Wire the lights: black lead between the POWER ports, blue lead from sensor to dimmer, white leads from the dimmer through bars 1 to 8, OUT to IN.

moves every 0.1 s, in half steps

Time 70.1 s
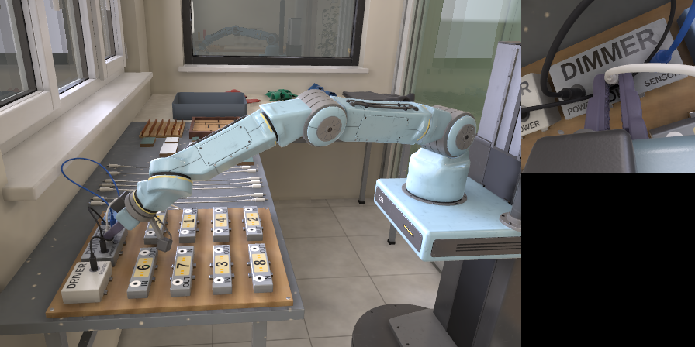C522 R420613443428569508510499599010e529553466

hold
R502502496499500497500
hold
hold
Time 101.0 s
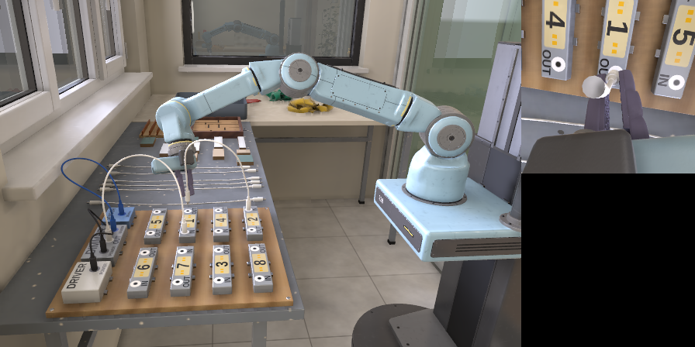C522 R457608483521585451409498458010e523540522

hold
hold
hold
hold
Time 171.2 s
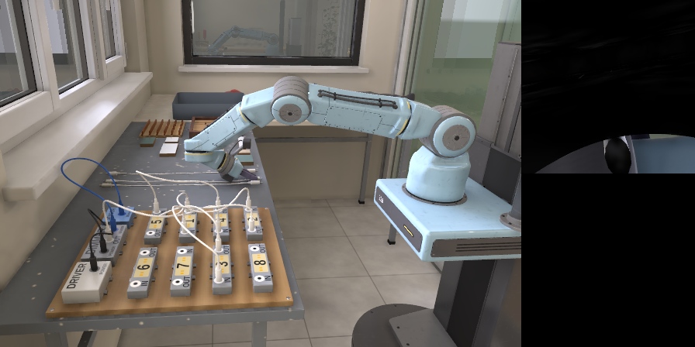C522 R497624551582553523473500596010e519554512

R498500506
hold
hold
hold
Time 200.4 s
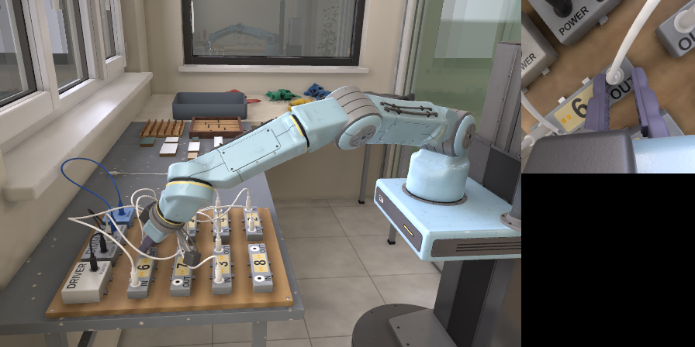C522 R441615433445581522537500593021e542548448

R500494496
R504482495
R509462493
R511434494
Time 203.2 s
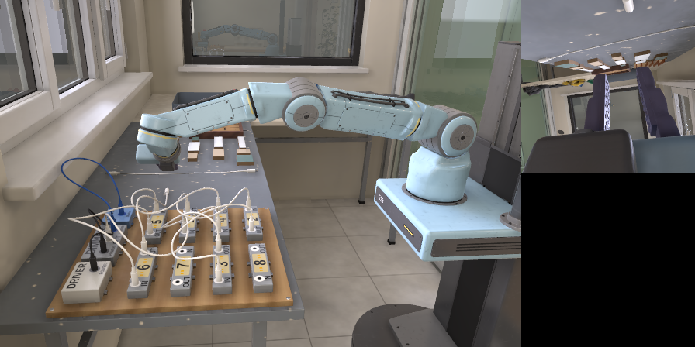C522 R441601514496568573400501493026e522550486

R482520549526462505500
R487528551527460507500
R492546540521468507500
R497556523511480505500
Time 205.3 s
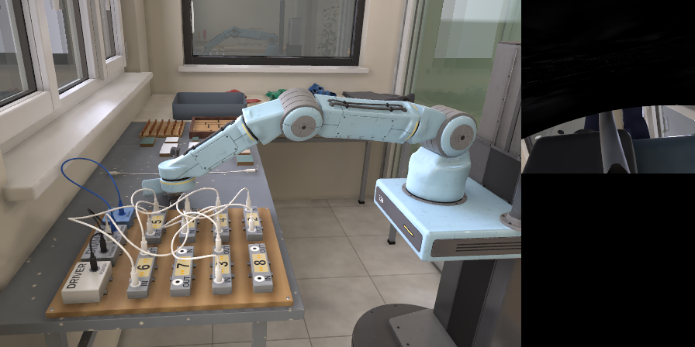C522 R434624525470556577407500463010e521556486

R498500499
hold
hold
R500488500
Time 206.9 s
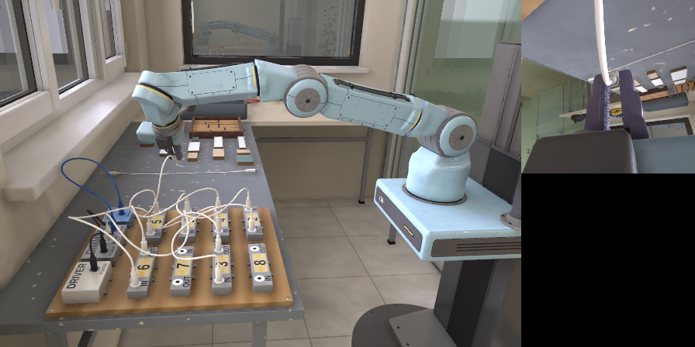C522 R449588497511591540404499528010e524542489

R514470421461552514500
R504476419464550519500
R503478421467550523500
R504482424468548525500
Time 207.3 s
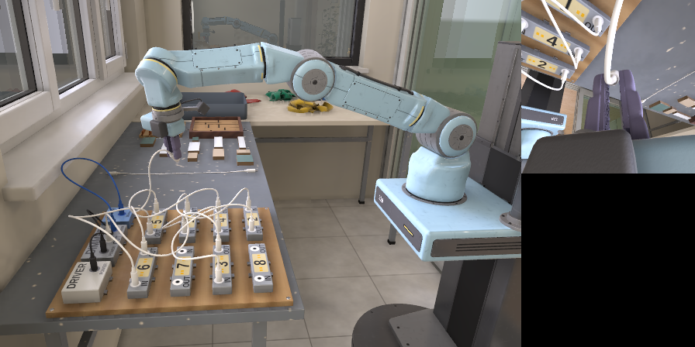C522 R451582480507599510422499562010e527532489

R509488428471546527500
R514492432475546529500
R515494433479546530500
R514496436482544532500
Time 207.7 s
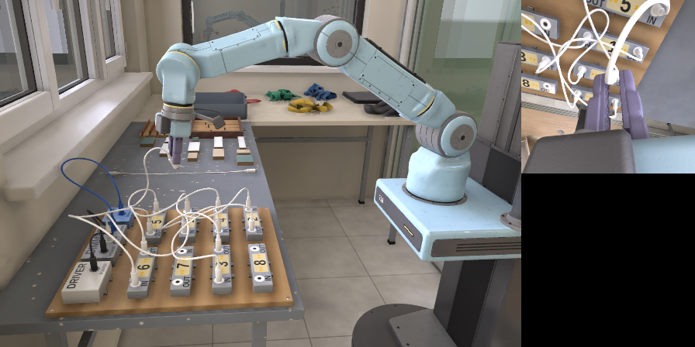C522 R453580464486599492448500585010e538514487

R513498434485548535500
R514498432486550538500
R515500428491546537500
R515506428494542534500
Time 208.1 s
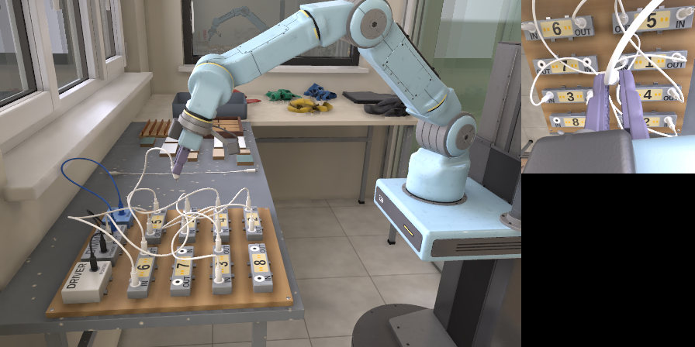C522 R457580450457590492481500598010e551504475

R516524431495530526500
R517546440497516516500
R512566457500508506500
R506580474499502502500
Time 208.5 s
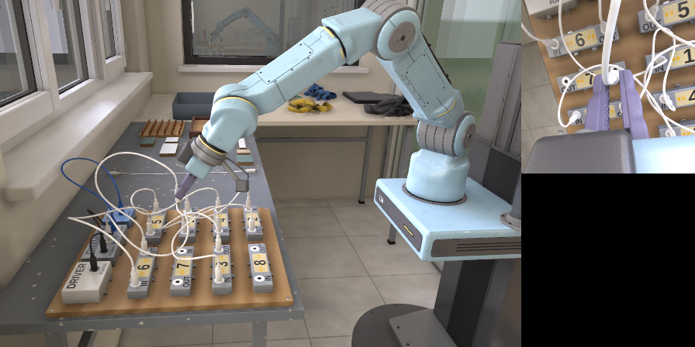C522 R460589437445584498496500600010e557509458

R503584493
R501580498
R500560500
R501540503
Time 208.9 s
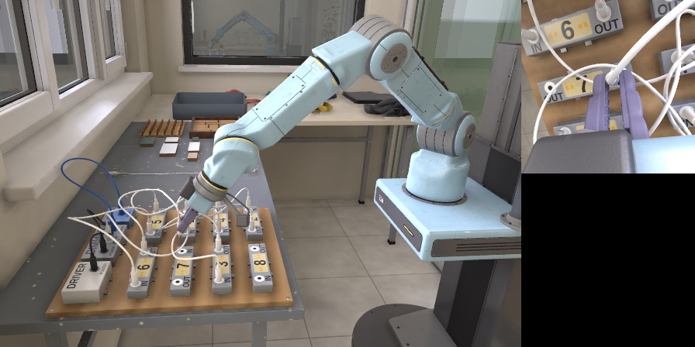C522 R460606435445583497496501600010e553517455

R502518501
R500506500
hold
hold
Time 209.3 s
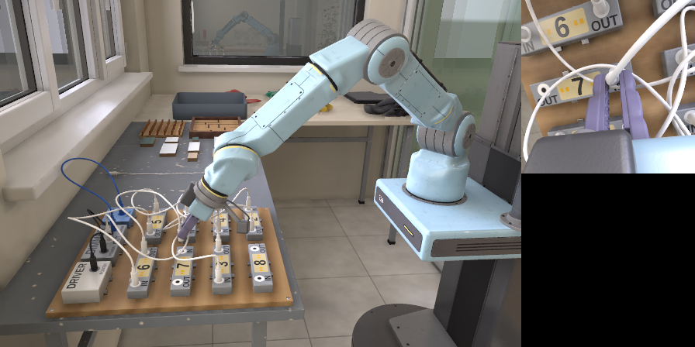C522 R461608436445583497496501600010e552518454

hold
hold
R500508500
R500518500501502498500
R500524500
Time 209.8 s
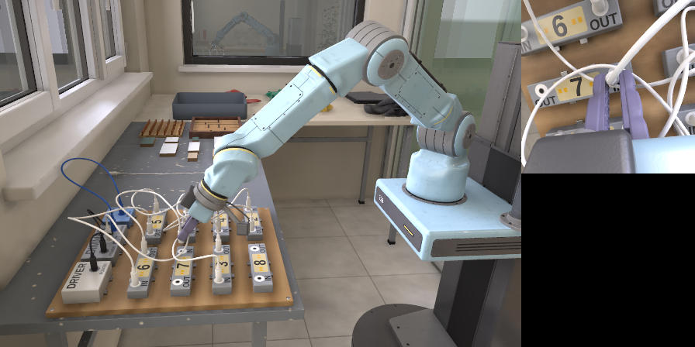C522 R461610436445584498497501600010e552519454

R500526500
R500526500
R500524500
R500526500
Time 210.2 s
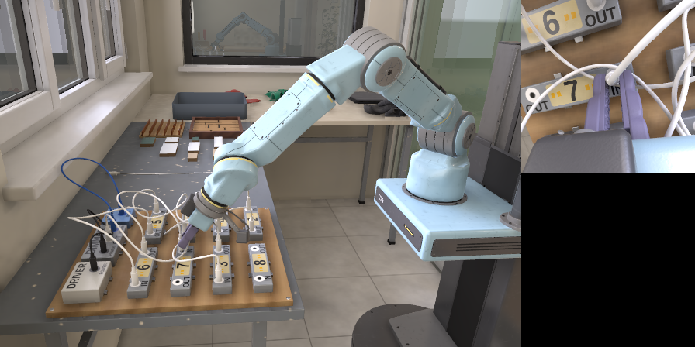C522 R461614436445583498497500600010e551522453

R500532500
R500530500
hold
R500514500
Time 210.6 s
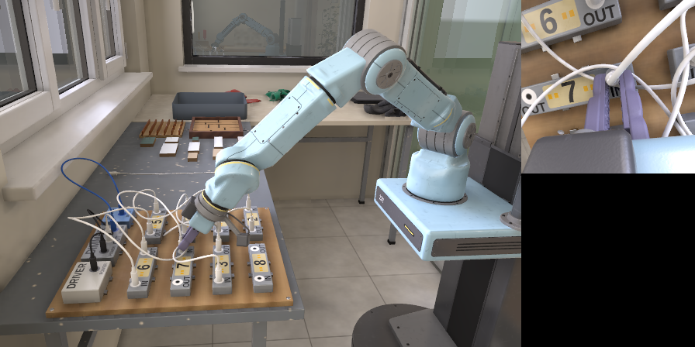C522 R461615436444583498497500600010e551523452

R500504500
R500502500
hold
hold
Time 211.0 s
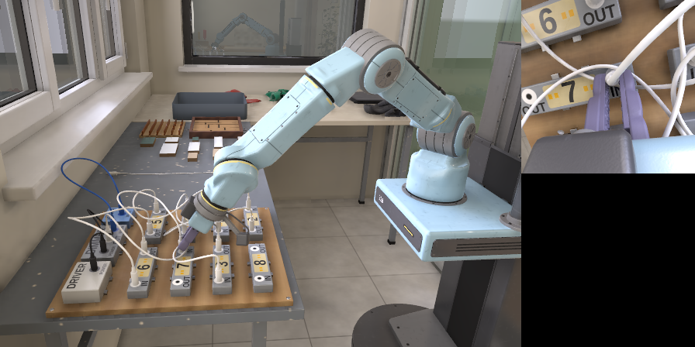C522 R460615436445584498497500600010e550522453

R500502500500500500511
R501502498
hold
hold
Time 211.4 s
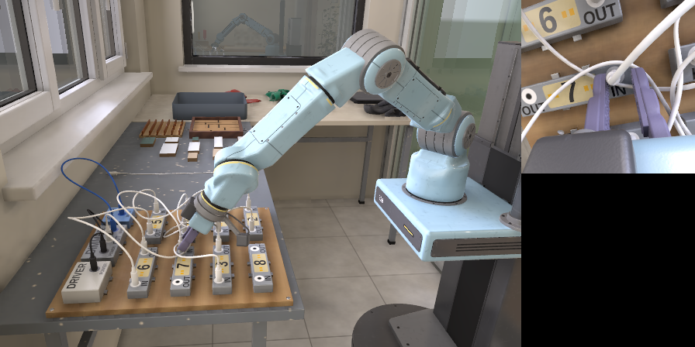C522 R461615435445584498497500600021e551522452

hold
R499500497
R502490494
R509472495
R513446499
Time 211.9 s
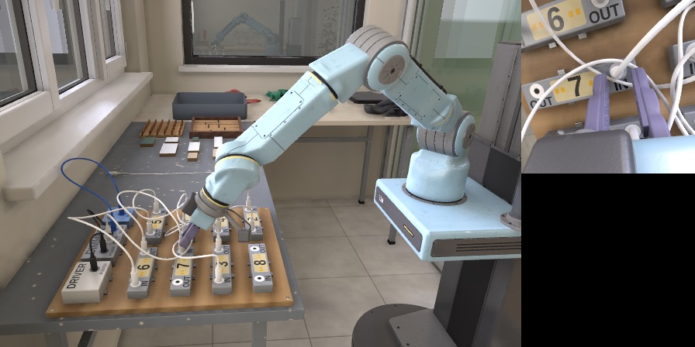C522 R462611435445584498497500600021e552521452

R514422504
R515416517500500494504
R516430544501498483500e509446550
R518454575501496472500
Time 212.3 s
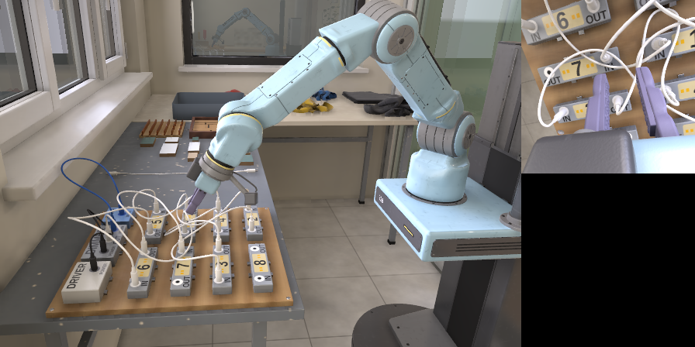C522 R465595441452588498496500600025e557509459

R525480600502494464500
R528496618503492458500
R528502625502492455500
R528504625504494454500
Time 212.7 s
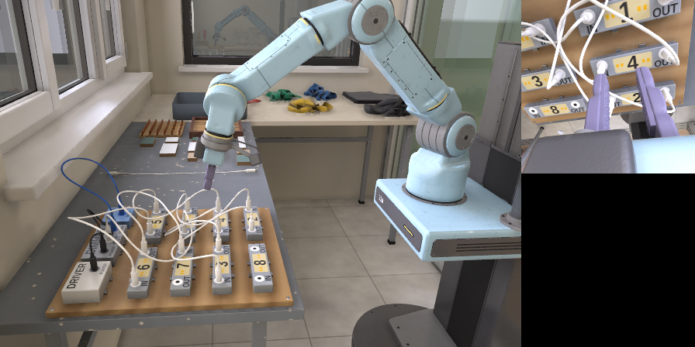C522 R471594467482598498491500600025e551502478

R530504625504492454500
R530502625504492454500
R529502627506494455500
R529502627506492455500
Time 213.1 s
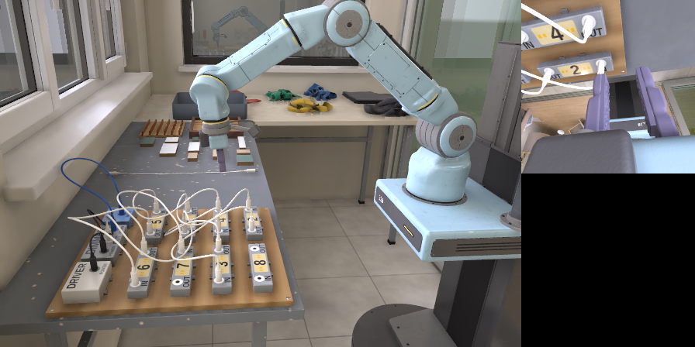C522 R478594494515599502486500599025e543505493

R529504627506492455500
R531508628508494456500
R530514624510494456500
R529520623510492456500
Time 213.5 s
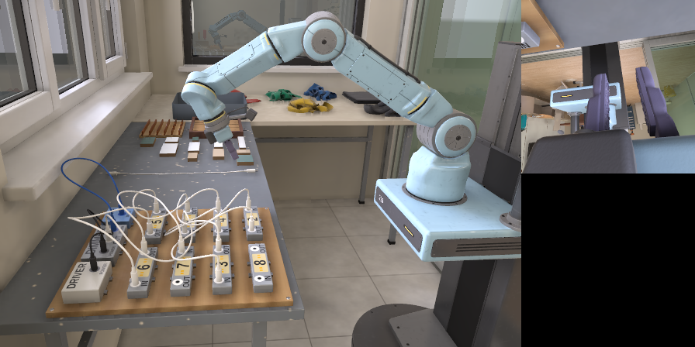C522 R484596522547588509480500598025e534514505

R527524622510492456500
R527524620509492458500
R526526624510494456500
R525528617511494459500
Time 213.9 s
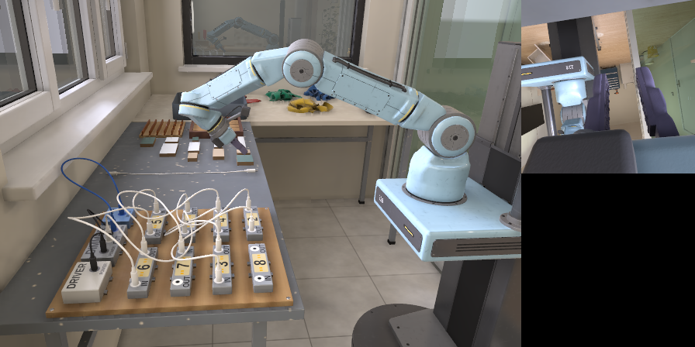C522 R490601549571568518476500597025e526531516

R524534603509494463500
R519542578507494473500
R509558550505496483500
R503558523503498493500
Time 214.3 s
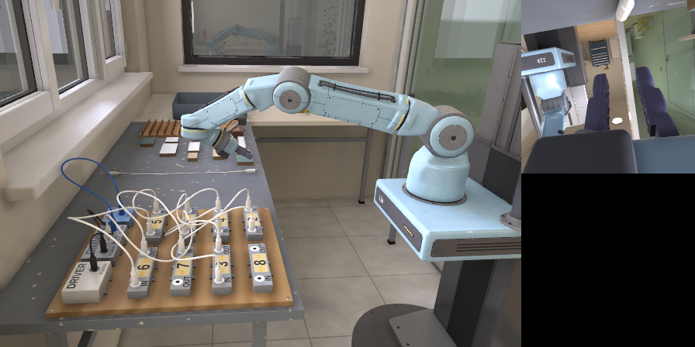C522 R493611563581553523473500596025e521549524

R501544507
R501526503
hold
hold
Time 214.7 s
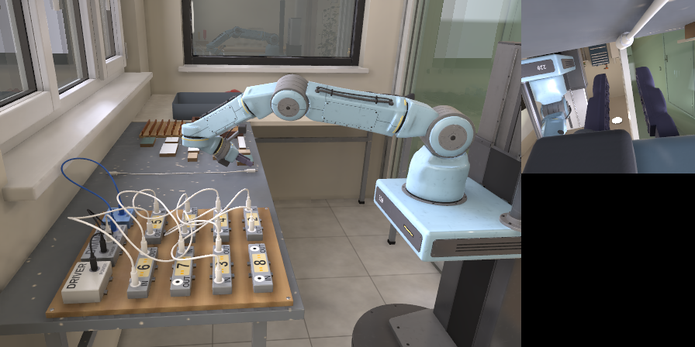C522 R493616564581553523472500596025e520554525

hold
hold
R502510501
R502522505
R503528508
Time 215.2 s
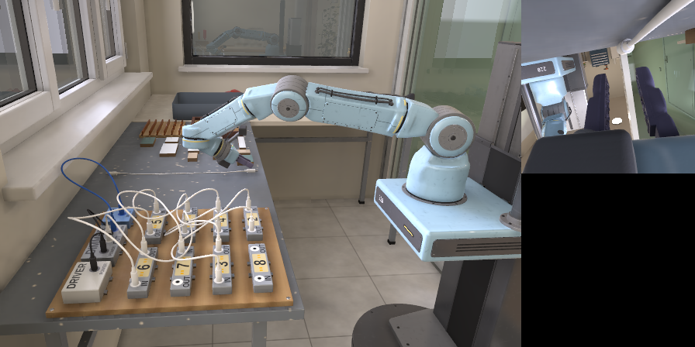C522 R493618564581553523472500596025e520556526

R503528508
R504524506
R502518505500500500475
R501508507
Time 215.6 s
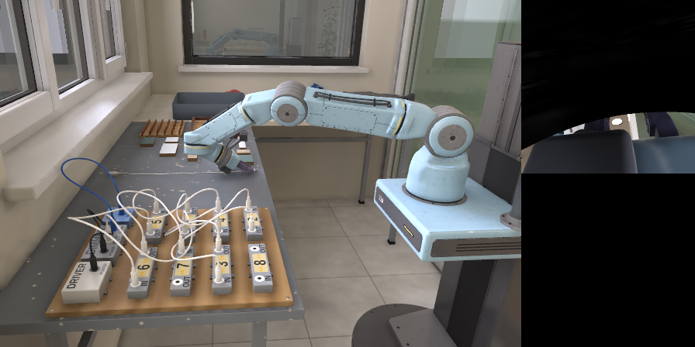C522 R494623566581553523472500596023e519559527

R498502510
R498500510
R497500507
R498500504
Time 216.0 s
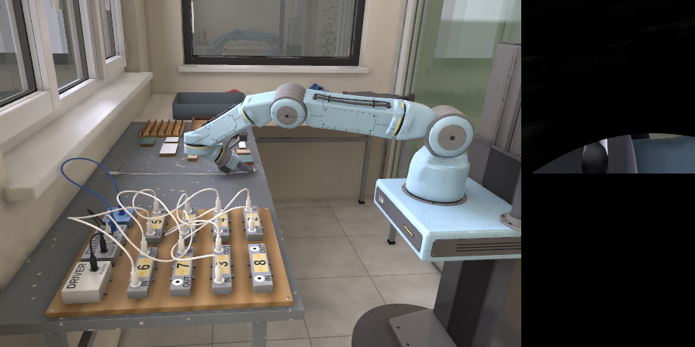C522 R493624568581553523472500596010e519561528

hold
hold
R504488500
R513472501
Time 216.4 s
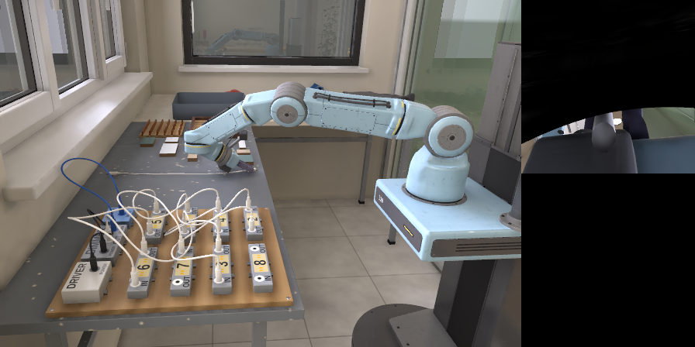C522 R494622568581553524472500596010e520559528

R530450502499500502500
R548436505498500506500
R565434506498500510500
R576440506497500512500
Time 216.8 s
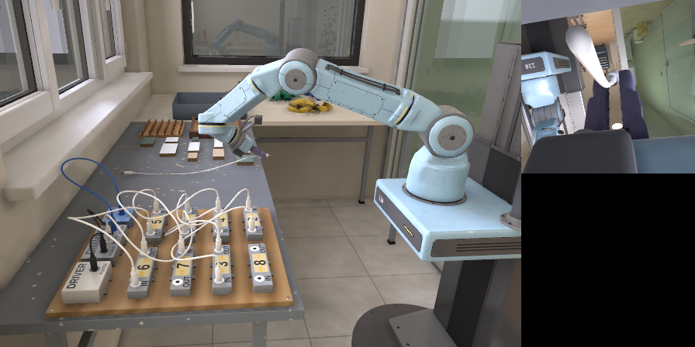C522 R506609569579558523472500596010e524538527

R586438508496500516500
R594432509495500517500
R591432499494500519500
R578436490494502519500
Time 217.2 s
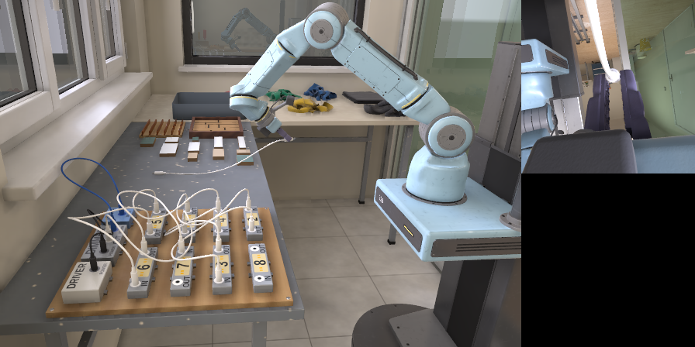C522 R526595569570569520472500596011e540509527

R548444464493506521500
R509454432494508524500
R475464405494510526500
R455468390492514529500
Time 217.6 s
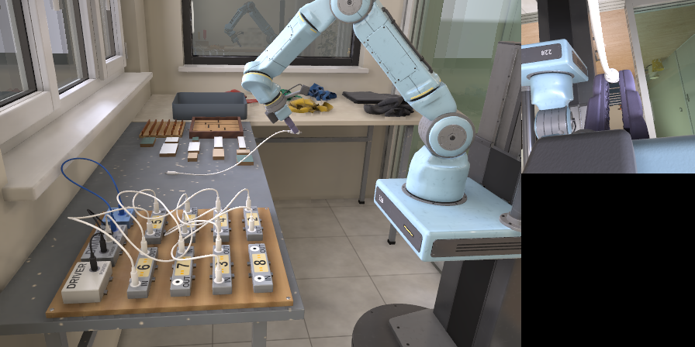C522 R526585553556582512479500598010e554494522

R450468388494514530500
R448468382496514531500
R449472383496514531500
R449476385496514531500
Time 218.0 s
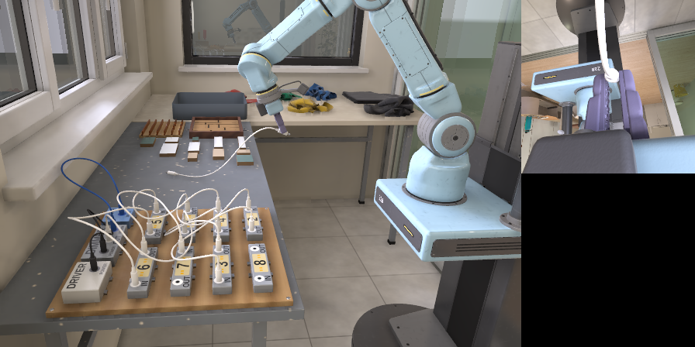C522 R515579528537593504490499599010e562487513

R446484382496514531500
R448492382498514532500
R446498382499514532500
R446500382499514532500
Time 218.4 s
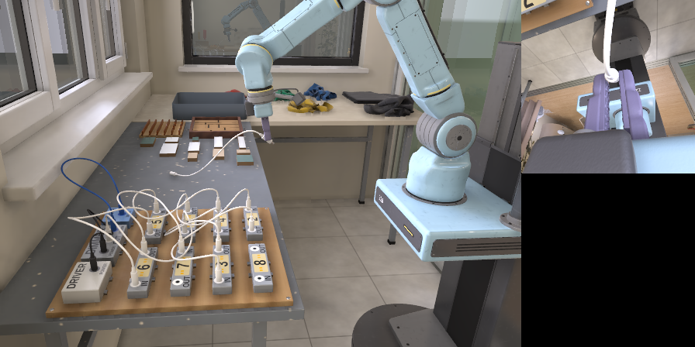C522 R503577501514599501500499600010e565484504

R445502383499514532500
R447502384501514533500e504508439
R446502382503514534500
R447502384504514532500
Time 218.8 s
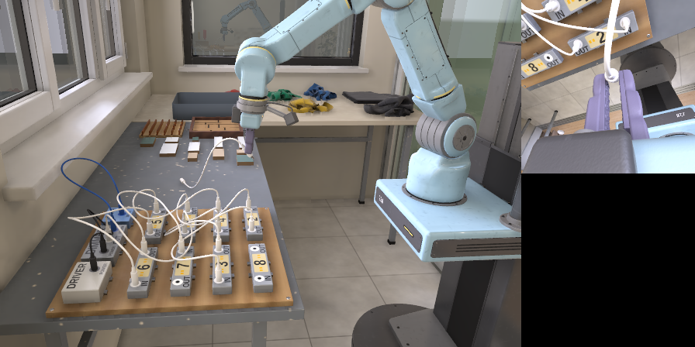C522 R492577476490599502511500599010e566486491

R445504383504514532500
R445506383505514530500
R445506383506514531500
R446504386508514532500
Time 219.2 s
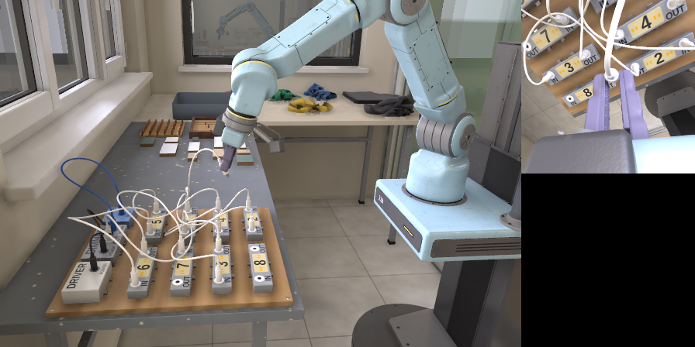C522 R480578450468594507522500598010e565493474

R447506384508512532500
R448510387507512529500
R452524393507510525500
R456542399506508518500
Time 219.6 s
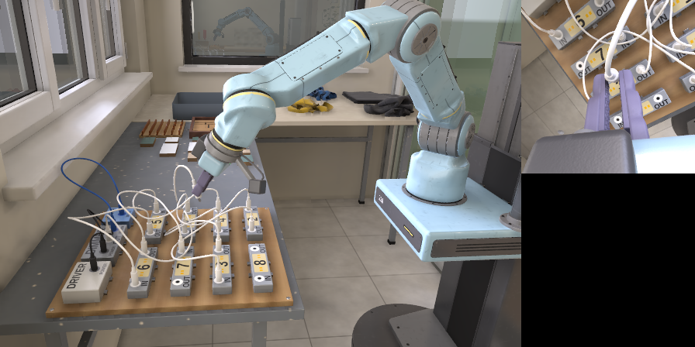C522 R470582426451586515530500595010e564508453

R460564409502504512500
R468580426
R478586449
R484586471
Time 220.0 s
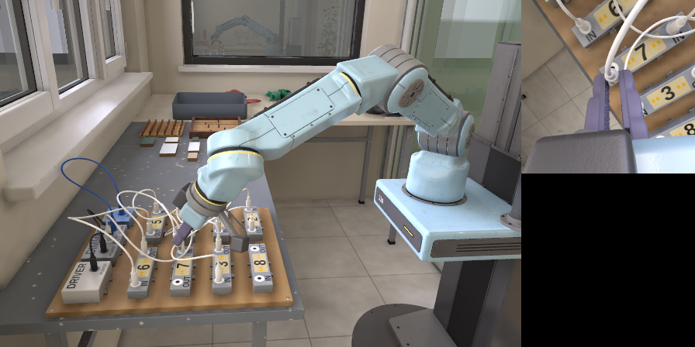C522 R464599411449584516531501595010e558528441

R492570488
R497550497
R500526500
hold
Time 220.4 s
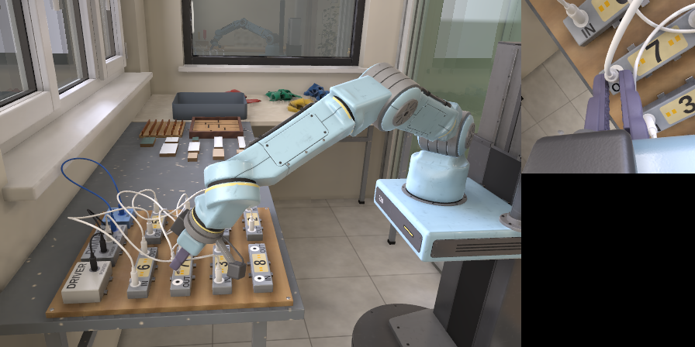C522 R463608410448584516531501595010e555536439

hold
R502500501499500502500
R500506500501500509500
R500510500502500516500
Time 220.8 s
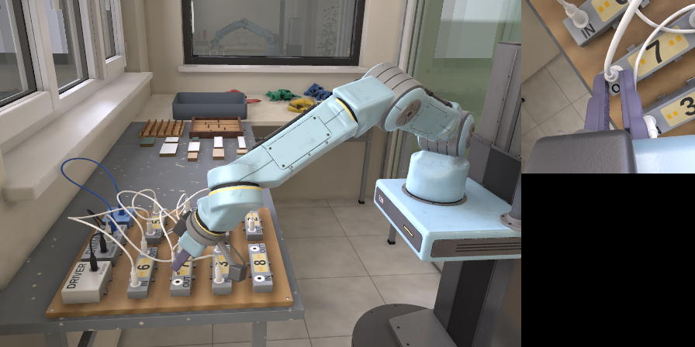C522 R463609410445582516531502595010e556536438

R500518500503500514500
R502522501502500512500
R499524502
R500520500
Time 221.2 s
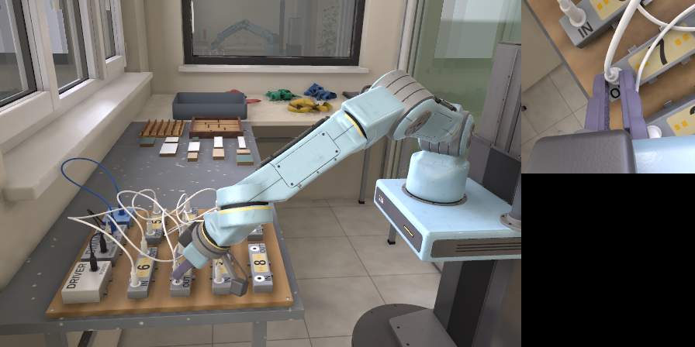C522 R463613410439577517531503595010e560539434

R499520502
R500526500
R500532500
R500536500
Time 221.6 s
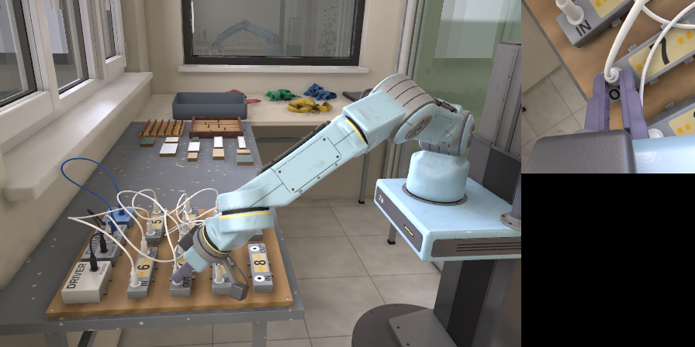C522 R463615410438577517531503595010e560540433

R499532502
R499526502
R499516502
R499504502
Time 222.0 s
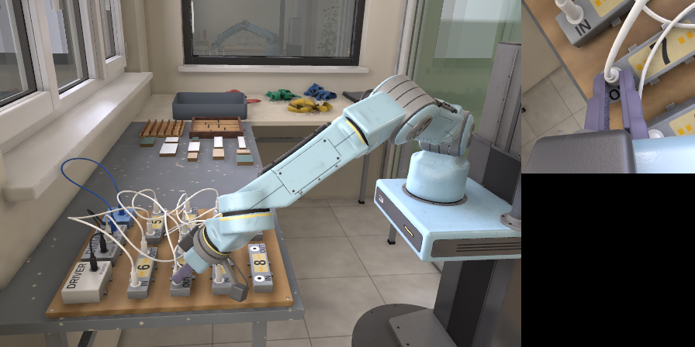C522 R463615410438577517531503595010e560541433

R499502502
hold
hold
R500502500499500497511
hold
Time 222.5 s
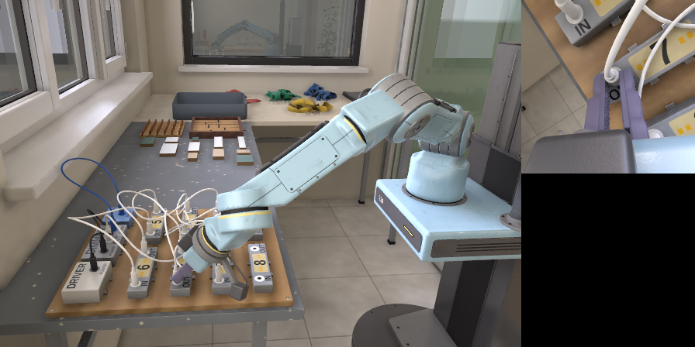C522 R463615410439578517530503595011e559540434

R500502500500500500500
hold
R500500500
R499500497
